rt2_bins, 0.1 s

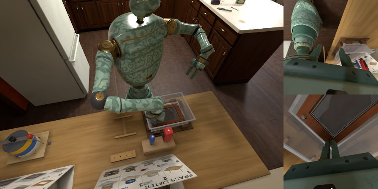R 446 -195 57, -1 0 -100, 81 58 -1, 8. L 341 249 136, -2 -55 -83, 87 -42 26, 57. Base. Camera 721 -485 854, -50 36 -78, 61 79 -2

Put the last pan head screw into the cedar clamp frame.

0 127 128 127 128 128 128 255 128 128 128 128 128 128 123 128 128 128
